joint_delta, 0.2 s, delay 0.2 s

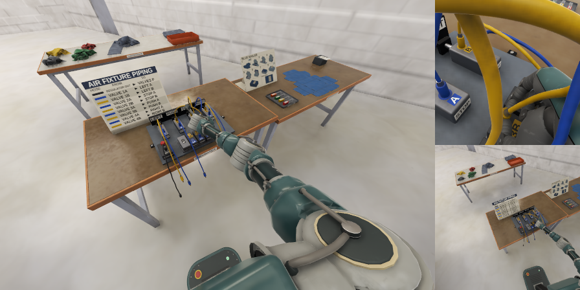R joints 55 14 -54 40 5 -60 116, 776 -209 931, 45 16 -88, 32 -95 0, 1, tips 18 34 107, 19 57 109, 6 43 66, -9 40 60, -20 38 56. Torso joints 847. Base. Head -23 50. Camera 122 -32 1563, 59 -25 -77, -39 -92 0

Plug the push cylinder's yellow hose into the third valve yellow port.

R497497499496499502502499t504526483i505477481r500500499l500499500 B500500500 E500499
